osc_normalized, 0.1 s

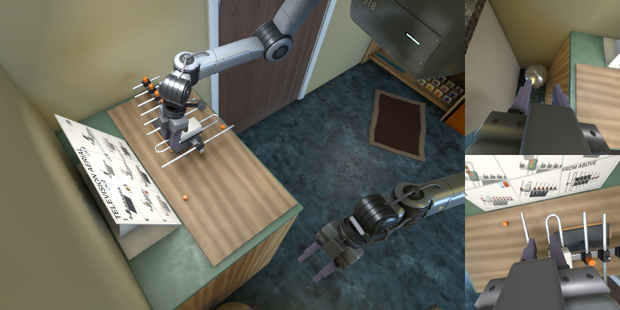R 561 -212 167, 21 4 -98, 21 -98 1, 28. L 371 317 207, 63 11 -77, 17 -99 0, 44. Base. Camera 642 371 967, -25 -48 -84, -91 42 4

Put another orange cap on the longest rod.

[0.019, 0.138, -0.031, 0.007, -0.036, 0.006, 0.40, 0.000, 0.000, 0.000, 0.000, 0.000, 0.000, 0.07, 0.000, 0.000, 0.000]
